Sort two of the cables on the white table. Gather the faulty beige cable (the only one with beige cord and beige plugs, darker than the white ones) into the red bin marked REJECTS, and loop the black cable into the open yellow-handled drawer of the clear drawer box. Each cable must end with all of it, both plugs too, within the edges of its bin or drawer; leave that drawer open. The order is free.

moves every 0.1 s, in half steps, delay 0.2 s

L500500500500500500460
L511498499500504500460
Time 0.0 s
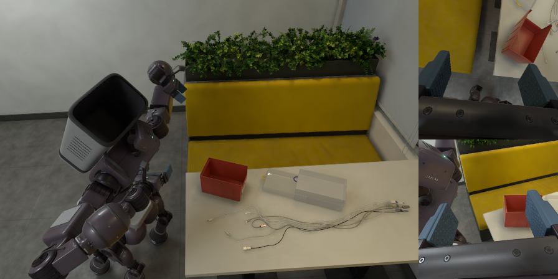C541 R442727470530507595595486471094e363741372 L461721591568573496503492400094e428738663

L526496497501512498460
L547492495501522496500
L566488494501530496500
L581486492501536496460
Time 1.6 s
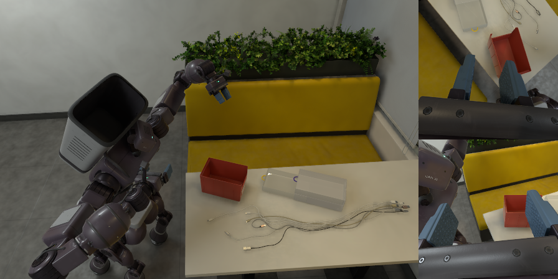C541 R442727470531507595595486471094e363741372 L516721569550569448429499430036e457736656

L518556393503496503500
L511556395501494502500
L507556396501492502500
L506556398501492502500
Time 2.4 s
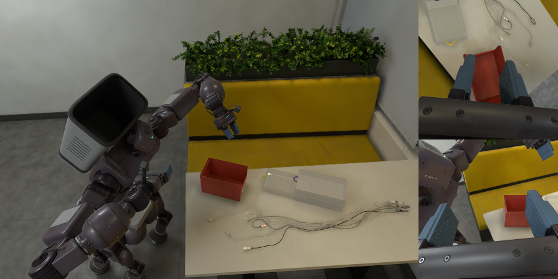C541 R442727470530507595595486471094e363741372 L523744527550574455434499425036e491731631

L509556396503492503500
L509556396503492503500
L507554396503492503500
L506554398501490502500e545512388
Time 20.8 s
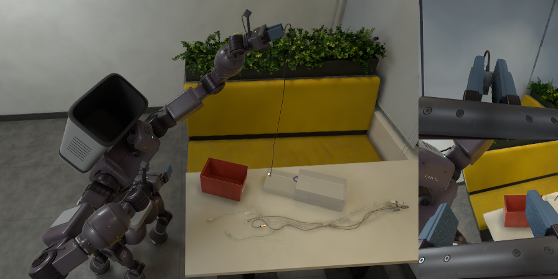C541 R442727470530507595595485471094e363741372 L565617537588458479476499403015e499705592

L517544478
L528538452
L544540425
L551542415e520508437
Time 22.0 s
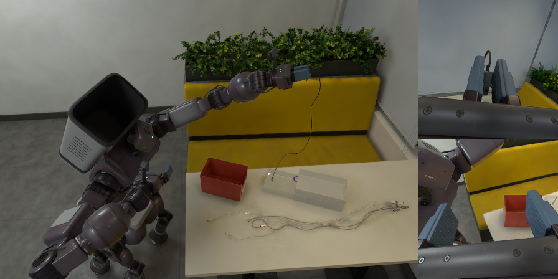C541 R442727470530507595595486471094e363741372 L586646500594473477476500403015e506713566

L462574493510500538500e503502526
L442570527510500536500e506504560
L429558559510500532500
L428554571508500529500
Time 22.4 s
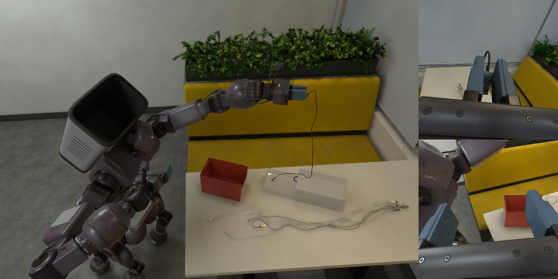C541 R442727470530507595595486471094e363741372 L581662494597499476476500403015e506714569

L430550578507500527500
L433550581505498526500
L433552581505498526500
L436560577507500527500
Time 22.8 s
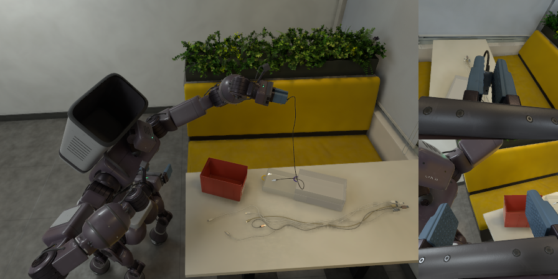C541 R442727470530507595595486471094e363741372 L566673507595520476476500403015e507717586

L447576570508500529500
L459590563508500531500
L478598556509500534500e488528563
L494600557508500536500e484526562
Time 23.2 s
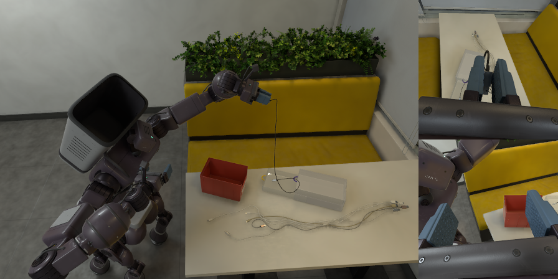C541 R442727471530507595595486471094e363741372 L554686522590538478476500403015e505722601

L515592565507500533500
L528580568506500531500
L533558559505500524500
L526536541504500516500
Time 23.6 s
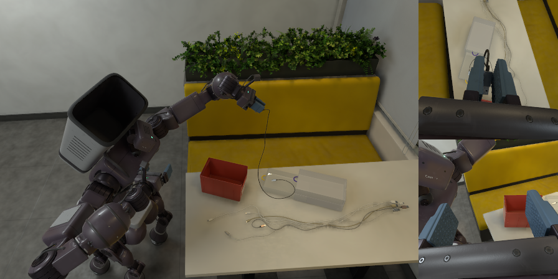C541 R442727470530507595595486471094e363741372 L553705534578559481476500403015e501728614

L513516520502500507500
hold
L502502501
hold
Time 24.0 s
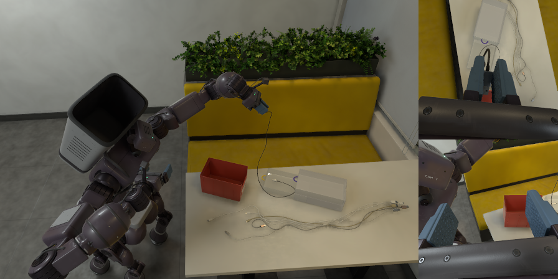C541 R442727470530507595595486471094e363741372 L558712541572567482476499403015e500730617

hold
hold
hold
hold
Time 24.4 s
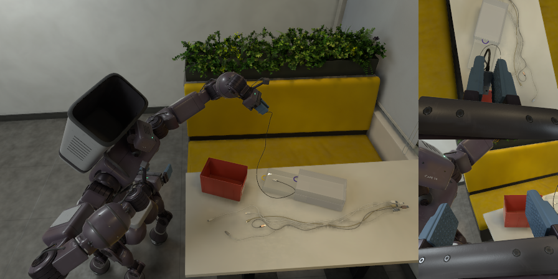C541 R442727471530507595595486471094e363741372 L558712542572567482476500403015e500730617

hold
hold
hold
hold
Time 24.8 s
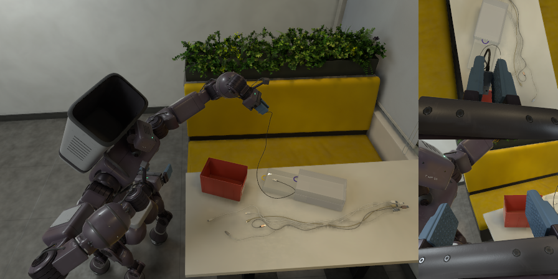C541 R442727471530507595595486471094e363741372 L558712542572567482476500403015e500730617

hold
hold
hold
hold
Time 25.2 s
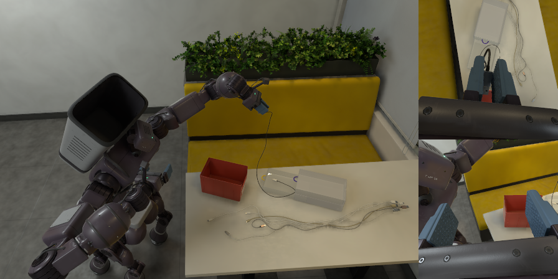C541 R442727470530507595595486471094e363741372 L558712542572567482476500403015e500730617

hold
hold
L507480512501498498500
L518460526500498494500
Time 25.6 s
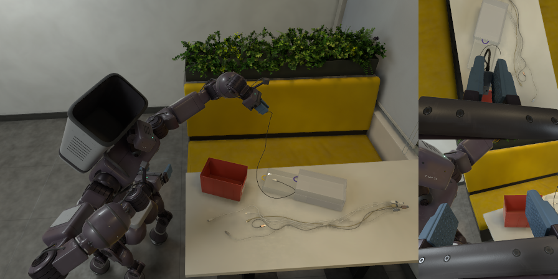C541 R442727470530507595595486471094e363741372 L558712542572567482476500403015e500730617

L530434542497498489500
L538424555496498486500
L550430566498498487500
L556450574499498489500
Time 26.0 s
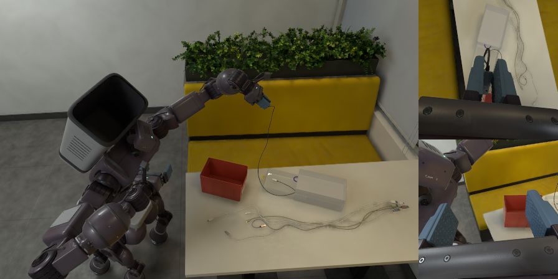C541 R442727470530507595595485471094e363741372 L562703548576563482477500403015e499728617

L556496581499496496500
L549538585501494504500e477514543
L543568583502494509500
L538576578503494511500
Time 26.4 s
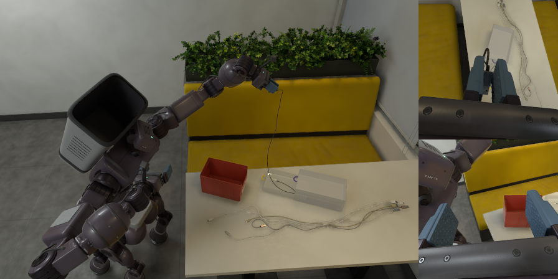C541 R442727470530507595595486471094e363741372 L571696561579559483478500402015e498728619

L544584558501494511500
L551582540502494509500
L549568518
L538546505
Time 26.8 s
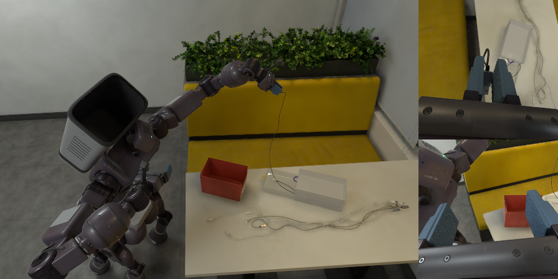C541 R442727471530507595595486471094e363741372 L581713577575565487483500401015e493733628

L519522499
L507508498
L500500500
hold
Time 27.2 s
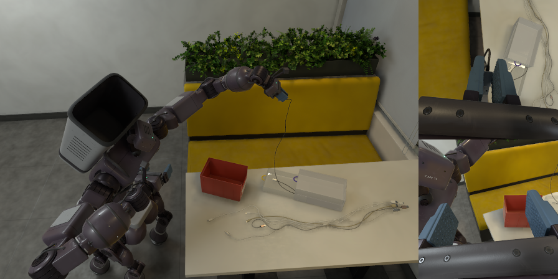C541 R442727471530507595595486471094e363741372 L588721579575566488484500401015e494735628

hold
hold
hold
L500500500
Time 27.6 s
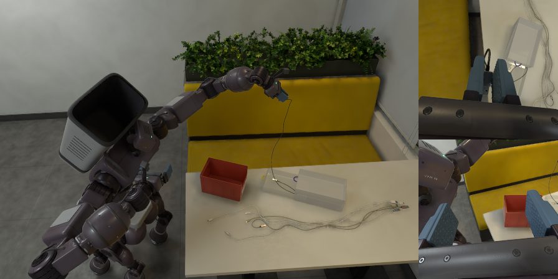C541 R442727470530507595595486471094e363741372 L588721578575566488484500401015e494735628

hold
hold
hold
hold
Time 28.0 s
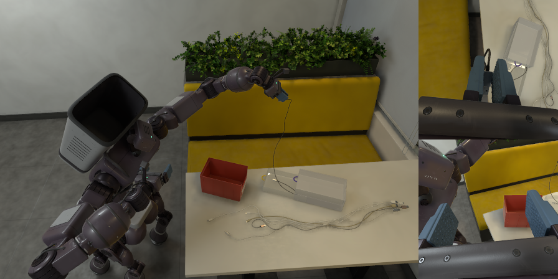C541 R442727470530507595595486471094e363741372 L588721578575566488484500401015e494735628

hold
hold
hold
hold
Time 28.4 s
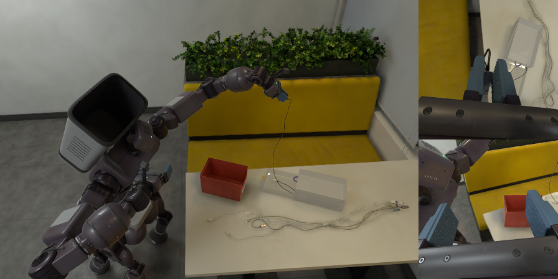C541 R442727470530507595595486471094e363741372 L588721578575566488484500401015e494735628

L506508479498500493500
L515516456498500487500
L522532429496502478500
L529540415494504471500
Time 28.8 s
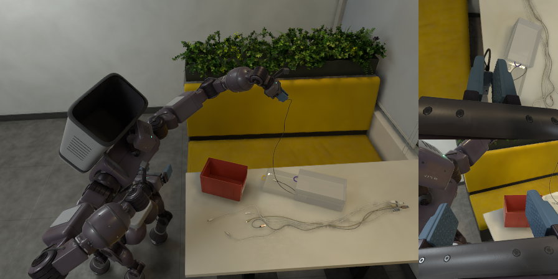C541 R442727471530507595595485471094e363741372 L589722576576563488484500401015e495736627

L528548408494508469500e517522484
L528554410494514471500
L523564419494524477500
L521576435496530486500
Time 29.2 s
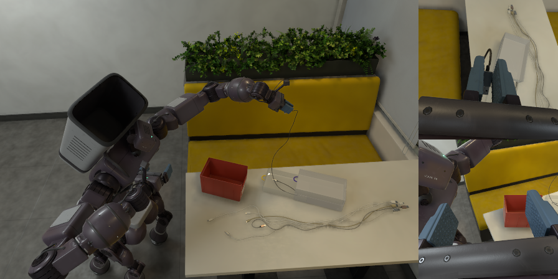C541 R442727471530507595595486471094e363741372 L594730559586547483481500402015e499741624

L514582452499536498500
L506586464503536505500
L498594470505534512500e501520502
L492604471510530517500e506518495
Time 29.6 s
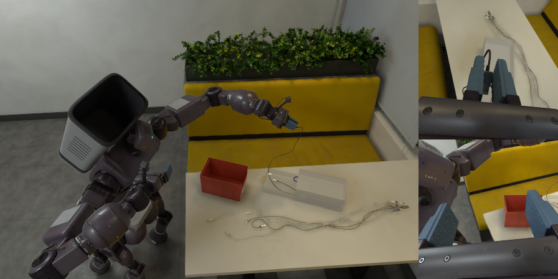C541 R442727470530507595595486471094e363741372 L598746547584540464460500408015e500747623

L487608467513526520500e510518488
L481606463514522523500
L474604461516518523500
L465600457519516522500
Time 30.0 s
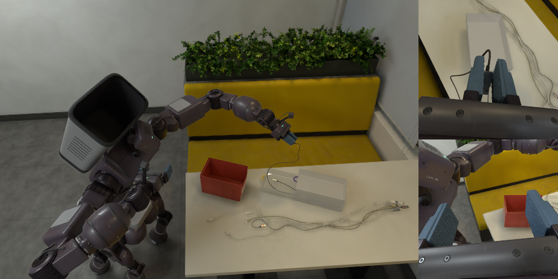C541 R442727470530507595595485471094e363741372 L596767540570553451442500418015e502751621

L450590450519516522500
L437574444517516520500
L423548442516516517500
L411528439515516515500
